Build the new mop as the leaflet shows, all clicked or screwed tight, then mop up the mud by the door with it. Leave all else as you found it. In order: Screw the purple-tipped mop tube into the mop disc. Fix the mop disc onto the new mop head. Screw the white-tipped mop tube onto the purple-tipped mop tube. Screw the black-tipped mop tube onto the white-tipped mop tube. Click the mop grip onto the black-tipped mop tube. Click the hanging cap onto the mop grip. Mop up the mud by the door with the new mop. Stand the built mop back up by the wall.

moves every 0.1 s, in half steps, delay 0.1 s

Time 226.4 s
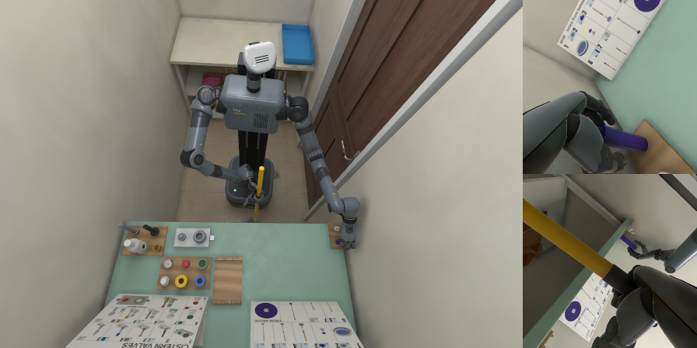C564 R512794340478500403597500478032t517490623i524539567m506539566r487536560e435732380 L626784298529596493512504599043t517483623i526423624m506424625r485423621e593761407

Li500504500m500505500r500505500
Lt500496500i500504500m500505500r500505500
Lt500497500i500504500m500505500r500505500
Lt500497500i500504500m500505500r500505500
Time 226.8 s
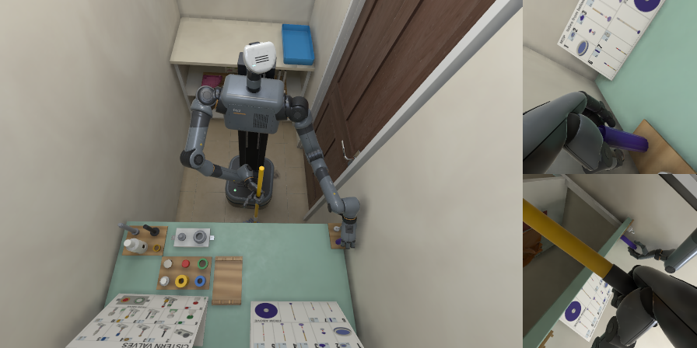C564 R512794340478500403597500478032t517490623i524539567m506539566r487536560e435732380 L626784298529596493512504599031t517478623i526429624m506431625r485430621e593761407

Lt500497500i500504500m500505500r500505500
Lt500497500i500504500m500505500r500505500
Lt500496500i500504500m500505500r500505500
Lt500496500i500504500m500499499r500505500
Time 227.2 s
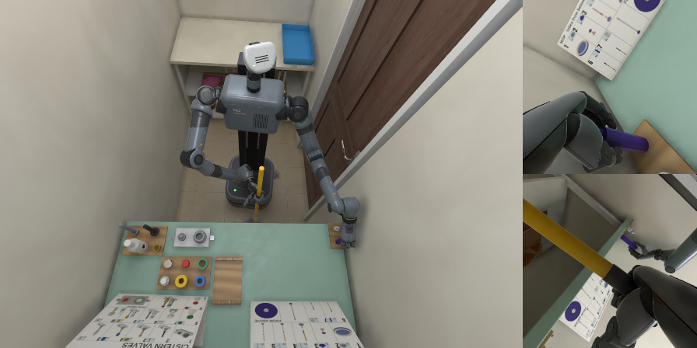C564 R512794340478500403597500478032t517490623i524539567m506539566r487536560e435732380 L626784298529596493512504599024t517475623i525433624m506435625r486436621e593761407

Li500501500m500502499
Lt503474492i499513496m500509497
Lt505460482i498522492m500515495
Li498522491
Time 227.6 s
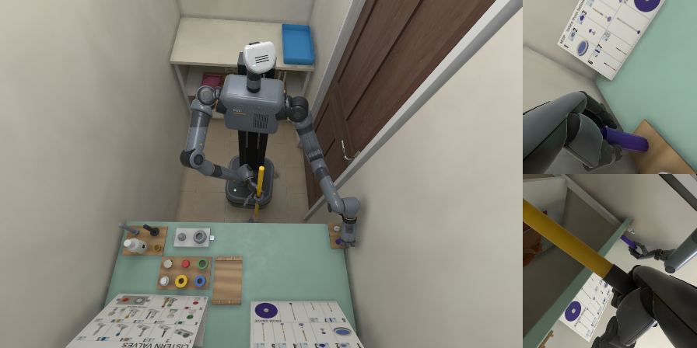C564 R512794340478500403597500478032t517490623i524539567m506539566r487536560e435732380 L626784298529596493512504599020t517471623i525434624m506435625r486440621e593761407

Lt505463483i498524491m500517494r500502500
Lm500517492
Lm500518492r500502500
hold
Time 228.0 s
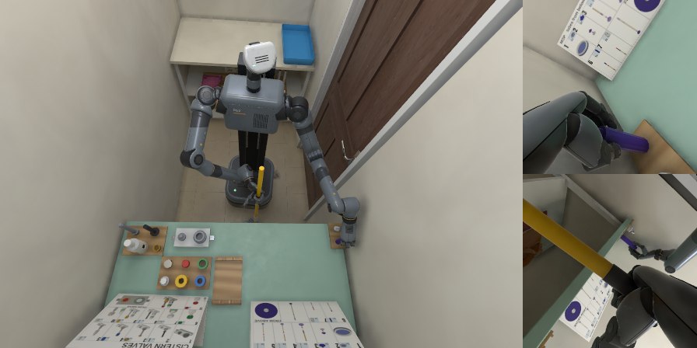C564 R512794340478500403597500478032t517490623i524539567m506539566r487536560e435732380 L626784298528596493512504599019t516471623i525435625m506435625r486441621e593761407

hold
L499480502
L499462502
L500454500
L500456500
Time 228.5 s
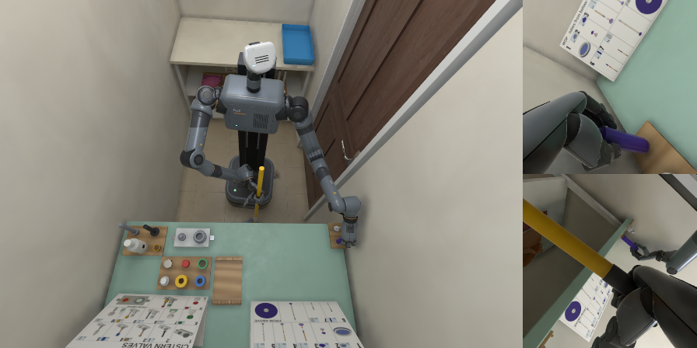C564 R512794340478500403597500478032t517490623i524539567m506539566r487536560e435732380 L626779299529596493512504599019t515471623i525435625m506435625r486442621e594759406

L500458500
L494456500498502499500t508463483
L471444498487504502500
L447434496473504506500
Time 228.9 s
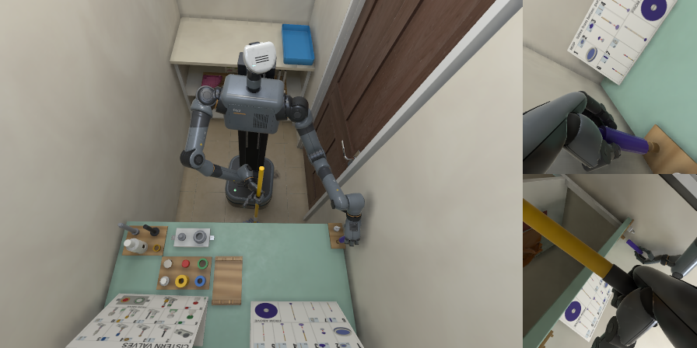C564 R512794340478500403597500478032t517490623i524539567m506539566r487536560e435732380 L625769298529595491513506599019t516471623i525435625m506435625r486442621e595758405

L430432497467508506500
L425434500467512505500t507460480i498525489
L420440503470518503500t508456476i498528487m500519491
L415446505473522500500t509452471i497531485m500521490
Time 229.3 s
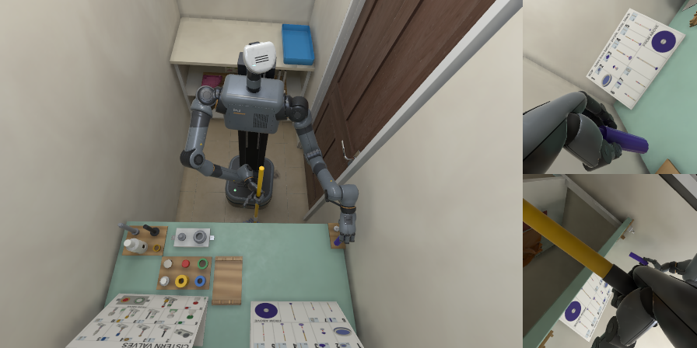C564 R512794340478500403597500478032t517490623i524539567m506539566r487536560e435732380 L610754297523591467519529594019t517471623i525435625m506436625r486442621e590764409

L410458508476524497500t509450469i497532484
L405470509478528495500e475518521
L400484511483530495500m500522489
L400494513488530492500t510453472i497531485
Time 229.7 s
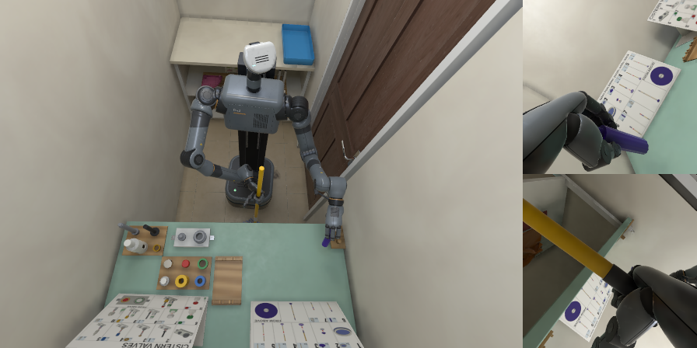C564 R512794340477500403597500477032t517490623i524539567m506539566r487536560e435732380 L593746297518584449534543584018t516470623i525435624m506435626r486442621e586766413

L401504516494530492500t509458478i498527488m500520491
L400508518497530491500t509459479m500519491
L401508522500530492500t508461481i498525490m500518492
L403502529505530491500
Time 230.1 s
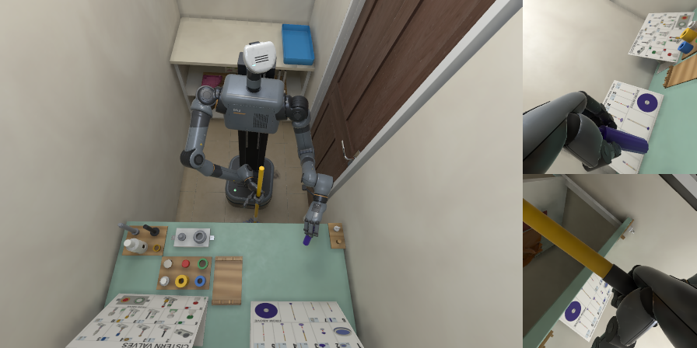C564 R512794340478500403597500478032t517490623i524539567m506539566r487536560e435731380 L568747301510580441557544569019t517471623i525435625m506435625r486442621e584769417

L407492536507530492500e499498489
L412482542509530492500t508457476i498529487m500520490e499494483
L418470548510530495500t509453472i497532485m500521489e506488475
L425456552510532495500t509451470i497533484m500522489e509484465
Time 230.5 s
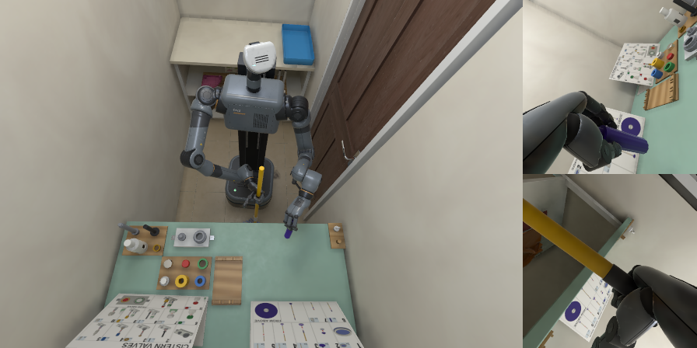C564 R512794340477500403597500477032t517490623i524539567m506539566r487536560e436731380 L548744309502582443573537557019t517470623i525434625m506435625r486442621e585767414

L437444554510532495500
L446436554508530494500
L451430556509530492500
L458426556509530492500
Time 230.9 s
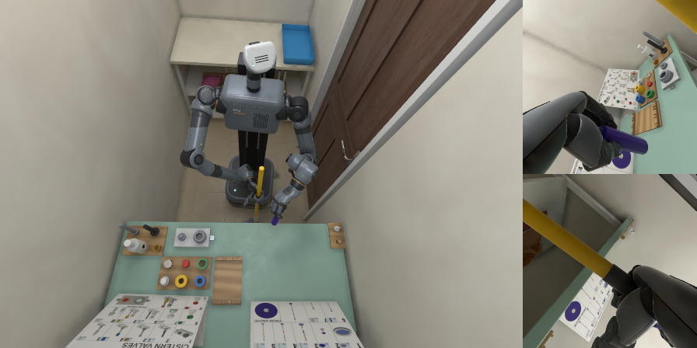C564 R512794340478500403597500478032t517490623i524539567m506539566r487536560e435731380 L534733321494586449586530541018t516470623i525435625m506435625r486442621e587762403

L464420556509528492500
L466418555509528492500
L471416554509528492500e498438426
L473414553507526490500e524416430
